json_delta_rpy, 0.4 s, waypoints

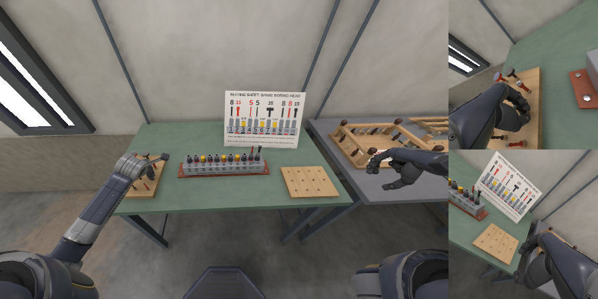R 348 -443 258, 0 1 -100, 100 0 0, 36, tips 15 21 125, 24 72 126, 7 72 125, -10 40 66, -21 40 59. L 499 329 42, 0 0 -100, -86 -52 0, 2, tips 15 -38 124, 24 -55 125, 7 -54 125, -10 -42 59, -22 -41 53. Base. Head 0 46. Camera 113 -1 616, 70 0 -72, 0 -100 0

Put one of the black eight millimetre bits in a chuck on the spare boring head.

{"right": {"position": {"x": 0.0, "y": -0.1, "z": 0.0}, "grip": 0.37, "thumb": {"thumb_x": 0.2, "thumb_y": 0.1, "thumb_z": 0.0}, "middle": {"middle_x": 0.0, "middle_y": 0.2, "middle_z": 0.1}, "ring": {"ring_x": 0.0, "ring_y": -0.1, "ring_z": 0.0}, "little": {"little_x": 0.2, "little_y": 0.0, "little_z": 0.1}}, "left": {"position": {"x": 0.1, "y": -0.5, "z": 39.0}, "grip": 0.00, "thumb": {"thumb_x": 0.0, "thumb_y": -6.1, "thumb_z": -2.1}, "index": {"index_x": -0.7, "index_y": 2.3, "index_z": -0.8}, "middle": {"middle_x": -1.0, "middle_y": 4.0, "middle_z": -2.0}, "ring": {"ring_x": -1.0, "ring_y": 0.0, "ring_z": -1.1}, "little": {"little_x": 0.2, "little_y": -0.2, "little_z": -0.2}}}
